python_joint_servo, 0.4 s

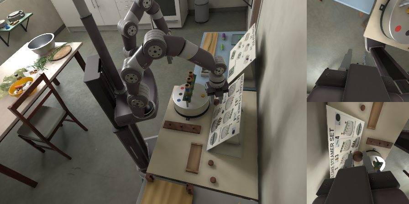R joints 10 6 30 93 -1 50 84, 426 -258 345, 0 -2 -100, -100 7 -1, 29. L joints 27 6 35 122 0 17 -46, 291 305 228, 0 0 -100, -32 -95 0, 36. Torso joints 824. Base. Camera 182 -858 1116, -6 67 -74, 97 -14 -21
right.servo_j([0.179, 0.105, 0.525, 1.623, -0.019, 0.880, 1.475])
right.gripper.move(0.029)
left.servo_j([0.469, 0.111, 0.611, 2.132, 0.008, 0.292, -0.797])
left.gripper.move(0.036)
torso.move(0.824)
base.move(0.000, 0.000, 0.000)

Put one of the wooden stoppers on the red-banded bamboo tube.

right.servo_j([-0.149, 0.070, 0.540, 1.674, -0.008, 0.858, 1.548])
right.gripper.move(0.000)
left.servo_j([0.470, 0.111, 0.611, 2.132, 0.012, 0.292, -0.802])
